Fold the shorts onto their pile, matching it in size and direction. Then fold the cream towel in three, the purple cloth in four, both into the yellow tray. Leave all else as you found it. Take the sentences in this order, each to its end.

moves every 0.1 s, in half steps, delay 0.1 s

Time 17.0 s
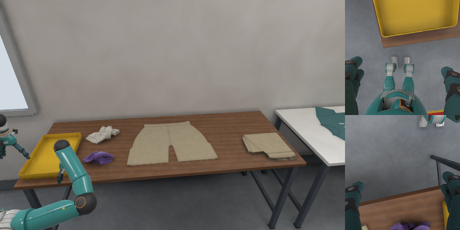C531 R364729457500600500400500509126t500425646i512574647m488574647e405701402 L278708484500600499600500491126t500575645i512426647m488426647e209675476

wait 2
B500499500
B500498500
B501497500
B501495500
B501494501
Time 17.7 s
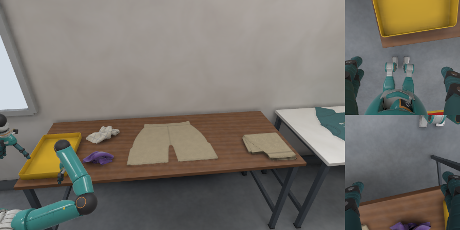C531 R365729457500600500400500509126t500425646i512574647m488574647e405701402 L279708484500600499600500491126t500575645i512426647m488426647e209675476

B501493501
B501493500
B501492500
B501490501
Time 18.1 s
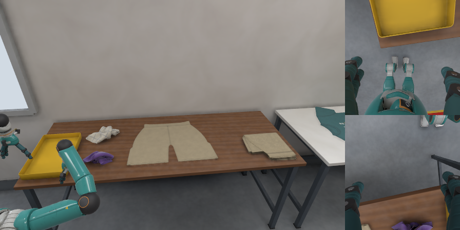C531 R368729457500600500400500509126t500425646i512574647m488574647e408701403 L282708484500600499600500491126t500575645i512426647m488426647e212675476

B501489501
B501488501
B502487501
B502486501
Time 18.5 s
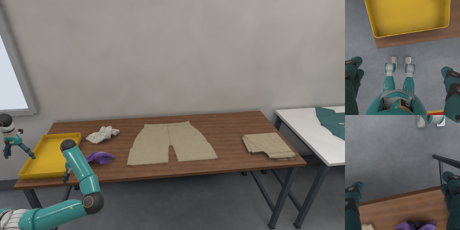C531 R372729458500600500400500509126t500425646i512574647m488574647e413701403 L286708484500600499600500491126t500575645i512426647m488426647e217675476

B502485501
B502484501
B502483501
B502482501
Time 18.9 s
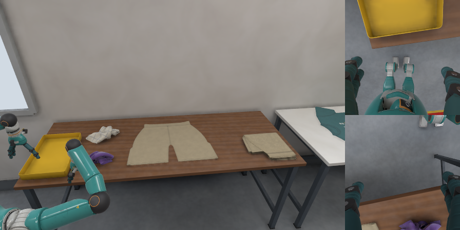C531 R379729458500600500400500508126t500425646i512574647m488574647e419701404 L293708485500600499600500491126t500575645i512426647m488426647e223675476

B502481501
B503480501
B503479502
B503478502
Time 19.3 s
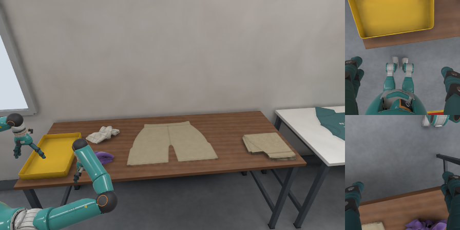C531 R387729459500600500400500508126t500425646i512574647m488574647e428701404 L300708485500600499600500492126t500575645i512426647m488426647e231675476

B503477502
B503476501
B503475501
B503474502
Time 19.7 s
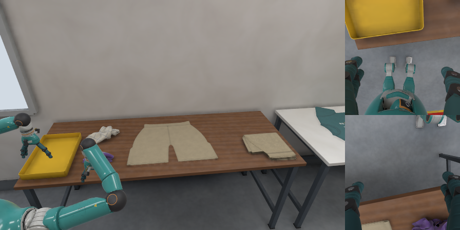C531 R396729460500600500400500508126t500425646i512574647m488574647e437701406 L310708486500600499600500492126t500575645i512426647m488426647e240675477

B503474502
B504473502
B504472502
B504471502
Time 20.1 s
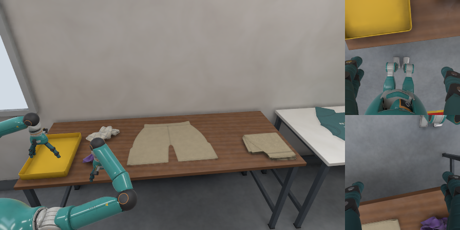C531 R407729461500600500400500507126t500425646i512574647m488574647e449701407 L321708486500600499600500493126t500575645i512426647m488426647e251675477

B503471502
B504470502
B504469502
B504468502
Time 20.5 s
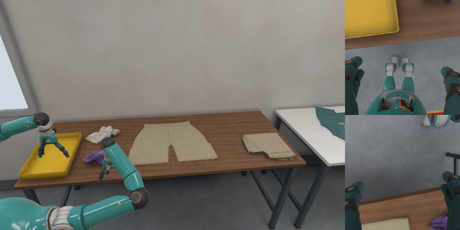C531 R420729462500600500400500506126t500425646i512574647m488574647e462701409 L333708487500600499600500493126t500575645i512426647m488426647e264675477

B504468502
B504467502
B504466503
B505465503
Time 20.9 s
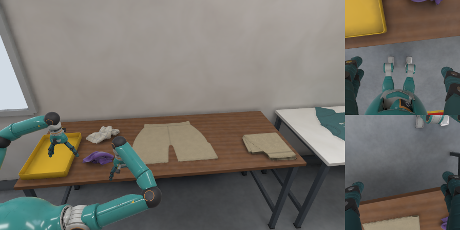C531 R433729464500600500400500506126t500425646i512574647m488574647e476701410 L347708488500600499600500494126t500575645i512426647m488426647e277675478

B505464502
B505464502
B505464503
B504463503
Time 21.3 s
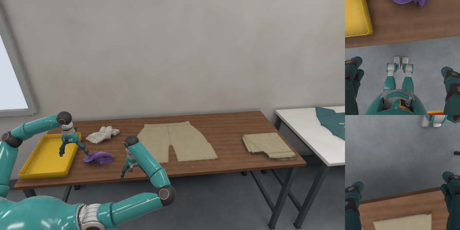C531 R448729466500600500400500505126t500425646i512574647m488574647e491701412 L362708489500600499600500495126t500575645i512426647m488426647e292675478

B504463502
B505462502
B505462503
B505462503
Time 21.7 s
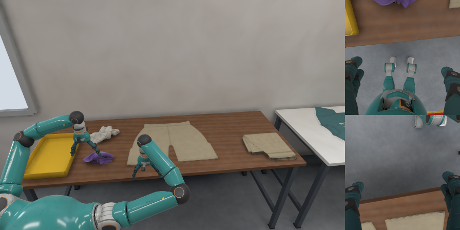C531 R464729467500600500400500504126t500425646i512574647m488574647e507701415 L377708490500600499600500496126t500575645i512426647m488426647e308675479

B505462503
B505461502
B505460502
B505460503
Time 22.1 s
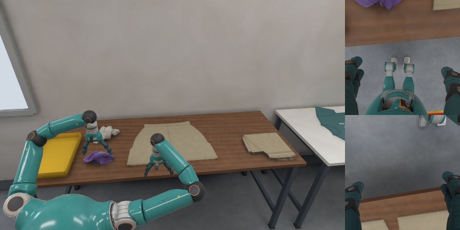C531 R480729470500600500400500503126t500425646i512574647m488574647e524701417 L393708492500600499600500496126t500575645i512426647m488426647e324675480

B505460503
B506459503
B506459503
B505459503
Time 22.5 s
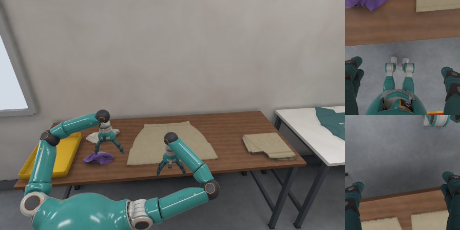C531 R497729472500600500400500503126t500425646i512574647m488574647e541701420 L410708493500600499600500497126t500575645i512426647m488426647e341675481

B505459503
B505458503
B505458503
B506458502
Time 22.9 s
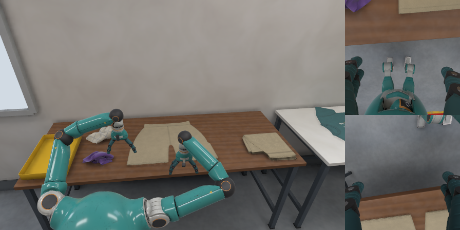C531 R515729475500600500400500502126t500425646i512574647m488574647e559701423 L427708495500600499600500498126t500575645i512426647m488426647e358675482

B506459502
B505459503
B505459503
B505458503
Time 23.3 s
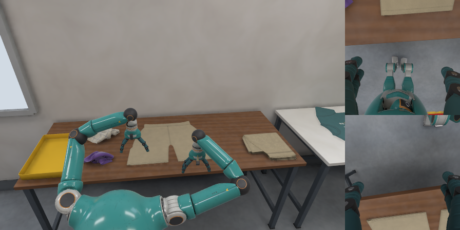C531 R532729478500600500400500501126t500425646i512574647m488574647e577701426 L444708498500600499600500499126t500575645i512426647m488426647e375675484

B505458503
B506459503
B506459503
B505459503
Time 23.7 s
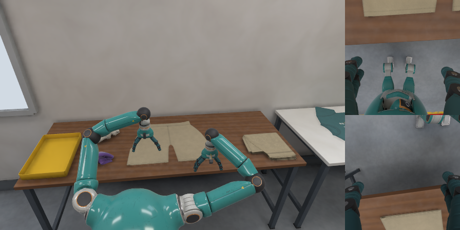C531 R550729481500600500400500500126t500425646i512574647m488574647e595701430 L462708500500600499600500500126t500575645i512426647m488426647e393675485

B505459503
B505459502
B505459502
B505459503
